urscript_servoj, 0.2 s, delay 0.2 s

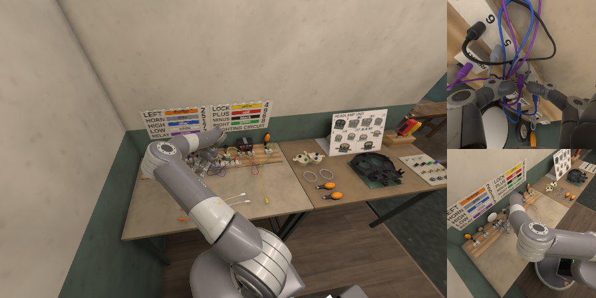R joints -30 73 -63 95 -63 -79 4, 697 -55 64, 25 22 -94, -67 74 -1, 17, tips 0 -22 158, 30 124 157, 0 18 160, -30 122 159. Torso joints 868. Base. Camera 14 123 889, 64 -29 -71, -41 -91 0
servoj([-0.5297, 1.2806, -1.0949, 1.6619, -1.0933, -1.3760, 0.0743])
rq_move(227)
set_thumb([0.000, -0.022, 0.158])
set_index([0.030, 0.124, 0.157])
set_middle([0.000, 0.018, 0.160])
set_ring([-0.030, 0.122, 0.159])
set_torso([0.868])
set_base([0.000, 0.000, 0.0000])

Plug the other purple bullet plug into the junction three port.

servoj([-0.5679, 1.3242, -1.1560, 1.5369, -1.3010, -1.4021, 0.3227])
rq_move(228)
set_thumb([0.000, -0.021, 0.158])
set_ring([-0.030, 0.126, 0.156])
set_base([0.000, 0.000, -0.0003])
